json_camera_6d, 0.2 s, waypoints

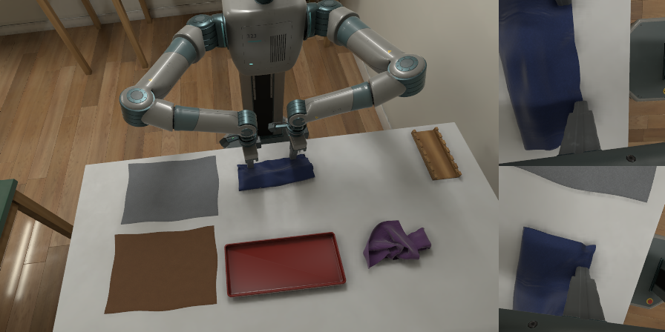R 4 -6 1237, 6 51 86, -19 -84 51, 0. L 174 -41 1247, 6 52 86, -20 -83 52, 0. Base. Camera 1934, -6 -51 -86
{"right": {"position": [0.004, -0.006, 1.237], "rotation": [-0.979, 0.195, -0.051, -0.193, -0.836, 0.514], "gripper": 0.000}, "left": {"position": [0.174, -0.041, 1.247], "rotation": [-0.979, 0.197, -0.054, -0.196, -0.834, 0.515], "gripper": 0.000}, "base": [0.000, 0.000, 0.000]}

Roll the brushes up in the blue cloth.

{"right": {"position": [0.003, -0.009, 1.242], "rotation": [-0.979, 0.195, -0.053, -0.194, -0.838, 0.510], "gripper": 0.000}, "left": {"position": [0.174, -0.043, 1.250], "rotation": [-0.978, 0.201, -0.063, -0.205, -0.837, 0.507], "gripper": 0.000}, "base": [0.000, 0.000, 0.000]}
